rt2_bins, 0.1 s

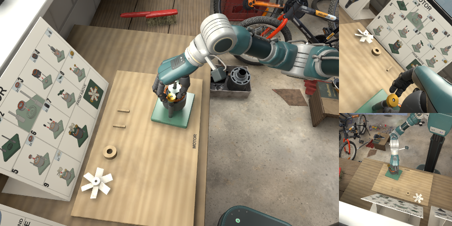R 514 -154 135, 0 1 -100, 87 50 0, 27, tips 15 25 124, 24 67 125, 6 67 126, -10 40 66, -21 39 60. Camera 365 280 721, 19 -53 -83, -93 -37 3

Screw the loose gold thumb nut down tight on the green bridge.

0 128 128 128 128 128 128 204 128 129 128 128 126 128 128 126 128 128 128 128 128 128 128
